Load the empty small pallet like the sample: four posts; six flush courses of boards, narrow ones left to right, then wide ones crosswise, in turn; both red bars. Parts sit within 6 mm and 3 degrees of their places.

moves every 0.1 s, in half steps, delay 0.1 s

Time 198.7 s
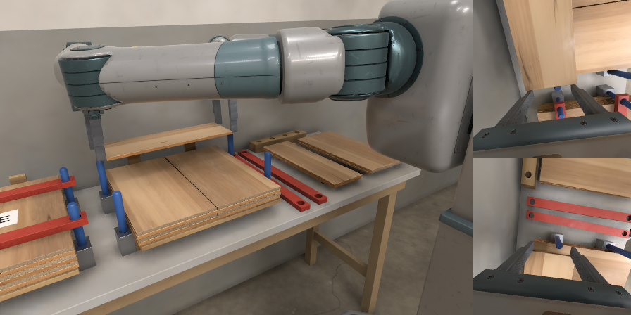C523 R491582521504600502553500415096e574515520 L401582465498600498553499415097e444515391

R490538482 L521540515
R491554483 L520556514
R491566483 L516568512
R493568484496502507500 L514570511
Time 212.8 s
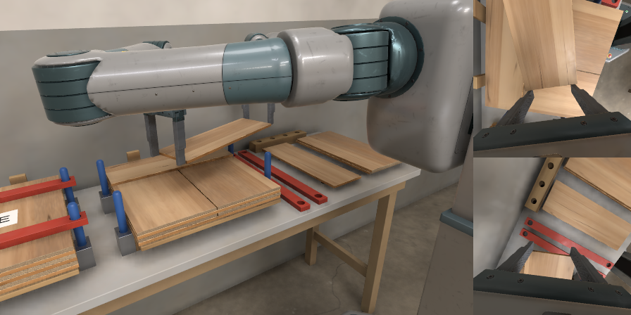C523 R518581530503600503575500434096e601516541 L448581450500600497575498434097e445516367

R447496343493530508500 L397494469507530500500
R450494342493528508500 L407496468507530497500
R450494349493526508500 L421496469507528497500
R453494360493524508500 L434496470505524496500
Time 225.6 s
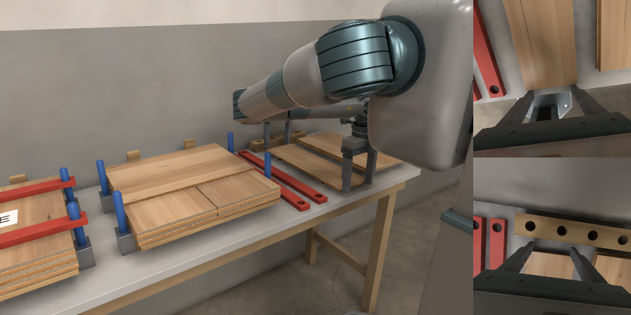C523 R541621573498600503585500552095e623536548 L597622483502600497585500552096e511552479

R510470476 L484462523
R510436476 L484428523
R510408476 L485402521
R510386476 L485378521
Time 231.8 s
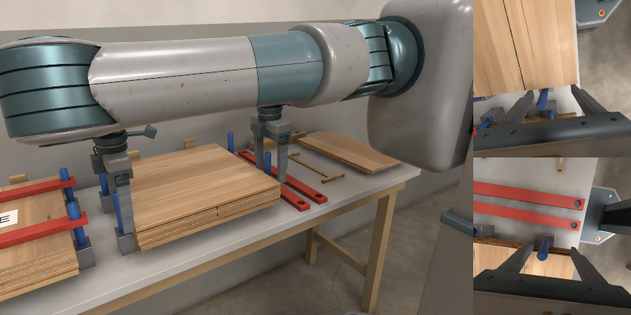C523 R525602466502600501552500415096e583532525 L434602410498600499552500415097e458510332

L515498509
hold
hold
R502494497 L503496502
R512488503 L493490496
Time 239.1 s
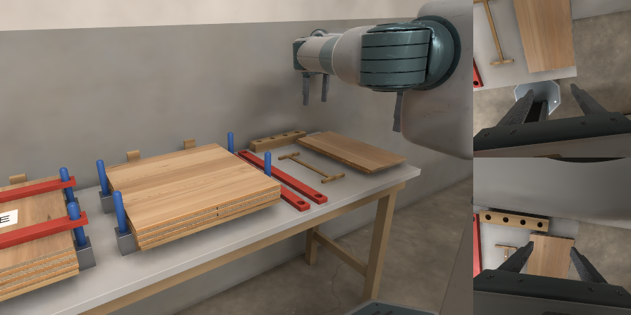C523 R585582602500600500586500552096e662515566 L642582510500600500586500552096e558520508

hold
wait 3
R502512492 L499508497
R505532487 L499518497
R512566479 L498526499
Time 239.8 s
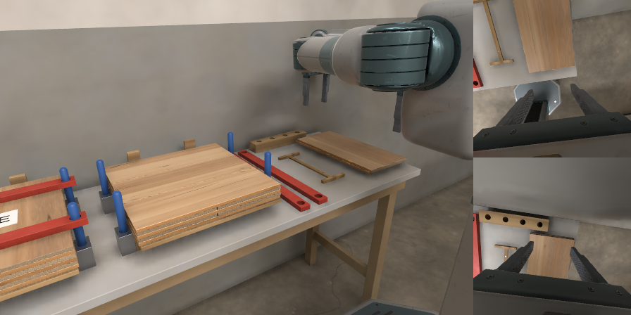C523 R586584602500600500586500552096e663516566 L642583510500600500586500552096e558521508

R515592474 L500530500
R519614467 L500530500
R519618467 L498530499
R518612469 L498530499
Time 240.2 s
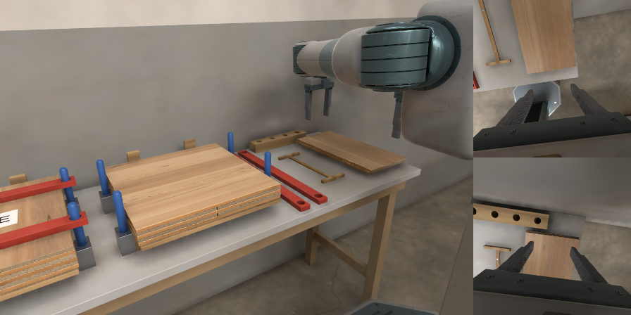C523 R589602597500600500586500552096e667526565 L642589510500600499586500552096e558524508

R513598478 L498532499
R506578485 L500532500
R504558493 L499532497
R501532494 L500530500
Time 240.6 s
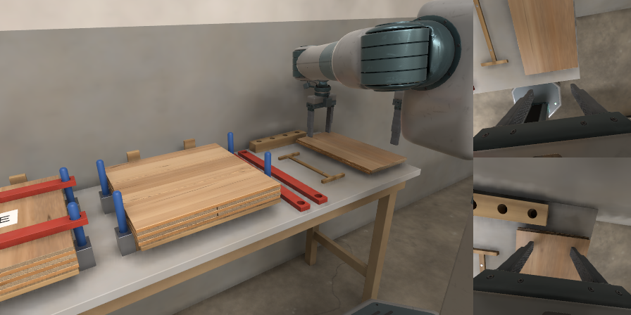C523 R590617595500600500586500552096e668534564 L642594510500600499586500552096e558527507

R502514492 L499530497
R508512486 L500532500
R512512479 L499532502
R515512474 L499532502
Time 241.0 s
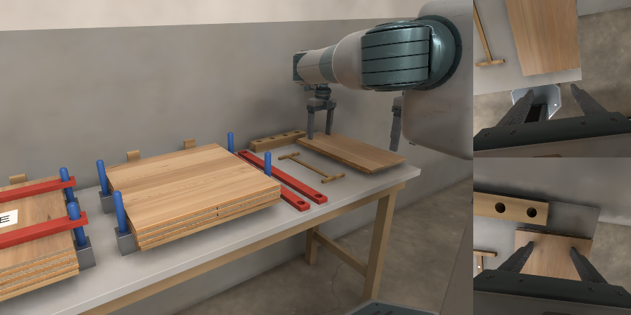C523 R591618593500600500586500552095e670534564 L642600510500600500586500552096e558531507

R517512475 L498530499
R513508482 L500530500
R507504488 L499530502
R504496493 L500532500
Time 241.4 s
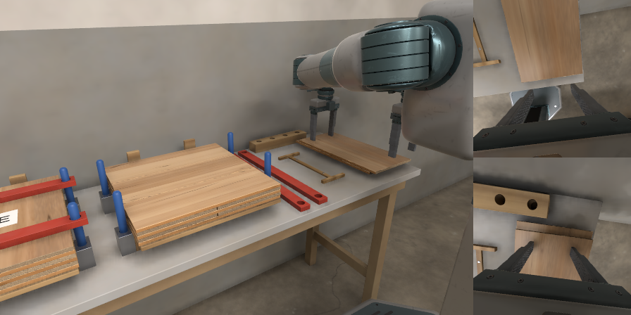C523 R593618590500600500586500552095e672534564 L642606511500600500586500552096e558534506

R501488498 L499530497
R491482515 L499530497
R477478535 L499530497
R466484550 L499528497
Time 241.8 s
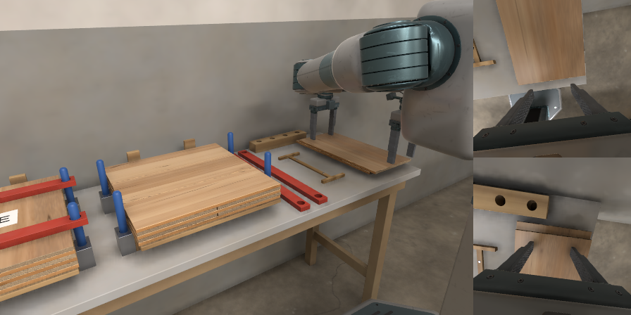C523 R592616593500600500586500552096e670533565 L642612511500600500586501552096e558538505

R463494555 L498526499
R468498546 L498518499
R477498535
hold
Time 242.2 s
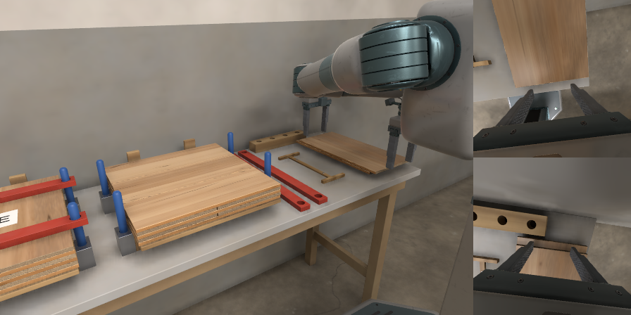C523 R586615602500600499586500552096e661533563 L642616511500600499586500552096e558540505

R494496506
hold
hold
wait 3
R501510498 L501510498
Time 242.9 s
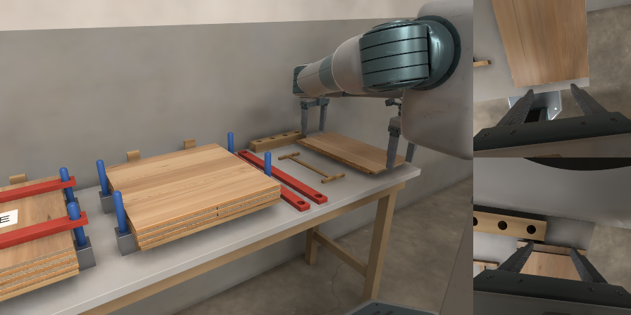C523 R585615603500600500586500552096e659533563 L642616511500600500586500552096e558540505

R501522498 L500522500
R502526497500498500500 L499524502
R504518493 L497518505500498500500
R506508490 L495508509
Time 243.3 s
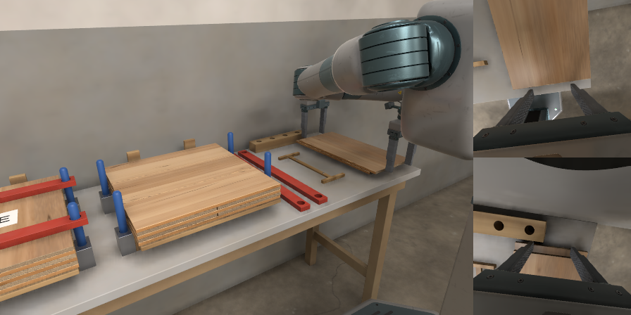C523 R586619603500600500585500552096e659535563 L642619512500600499585501552096e558542504

R507500484 L492504509
R511498478 L488500516
R514496473 L486498520
R513498475 L485498521
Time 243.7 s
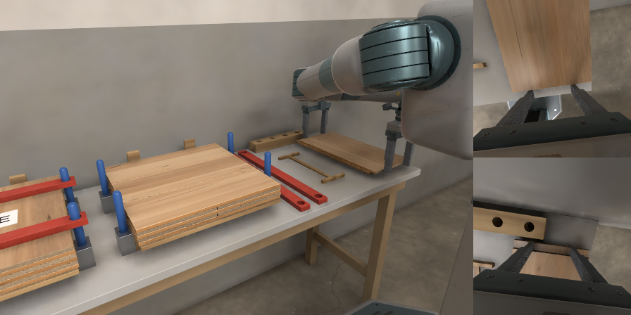C523 R587619601499600502585500552096e663535563 L641620513501600498585500552096e558542504

hold
hold
L482498522
hold
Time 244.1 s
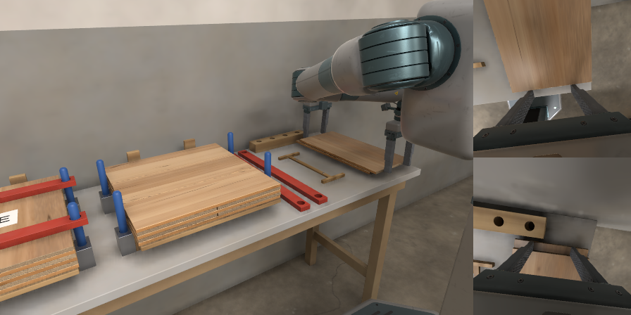C523 R587619601498600504585500552096e664535564 L641620513502600496585501552096e557543504

R512502477 L482496522
R512490477 L482484522
R510472476 L482464522
R510440476 L482432522
R510414476 L482406522
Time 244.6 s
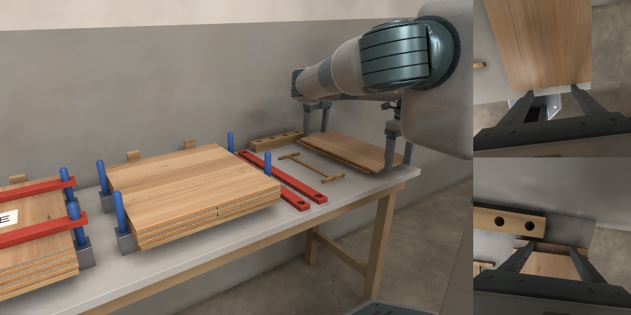C523 R587616601498600504585500552096e665532564 L641617513502600496585501552096e557540504

R510390476 L481386521
R510382476 L475378518
R509396473491506495500 L448390502510506503500
R506422471491516495500 L417412483510516503500
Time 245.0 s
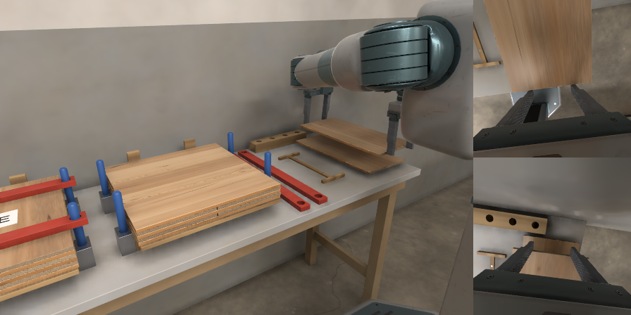C523 R587597601498600504586500552096e667522566 L641598512502600496586501552096e554529506

R503450467490524497500 L386442469510524503500
R501468463489528496500 L373460464510528503500
R501478459489528496500 L367472465510528503500
R503482455489530496500 L369474466510528503500
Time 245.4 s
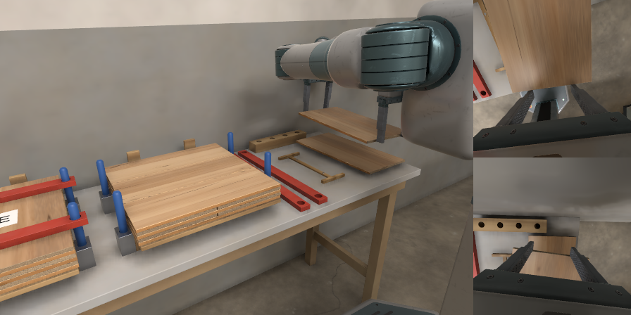C523 R586588600498600504593500536096e667518566 L624589503502600496593500536096e536524502

R504482451490530497500 L369476471510530503500
R502482445490530497500 L368474472510530503500
R500480442489530498500 L368474475510530503500
R497482438489530498500 L371474479510530503500e374468418
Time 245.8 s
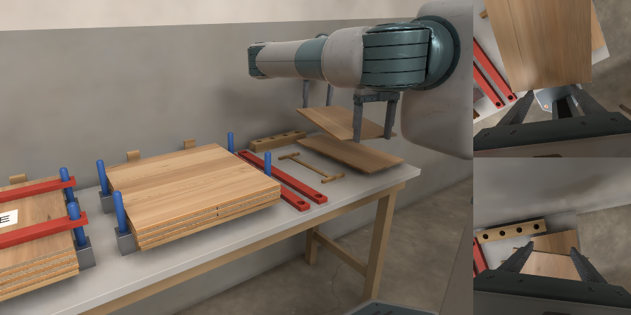C523 R586585597499600505599500516096e668517566 L603586494501600495599500516096e515521492

R498482436488528500500 L377476483511528502500e383470412
R496484437488526500500 L388476489511526502500
R495486441488522500500 L410480498512522500500
R496490449490516501500 L438482507510516499500
